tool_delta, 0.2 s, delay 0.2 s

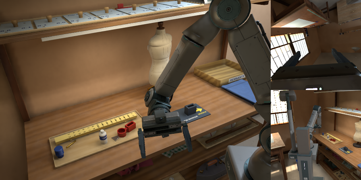R 57 420 430, 2 7 -100, 99 -12 1, 110. Base. Camera 1533, -3 48 87, 100 6 0

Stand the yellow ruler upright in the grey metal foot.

R501498500500500500500 B578500500
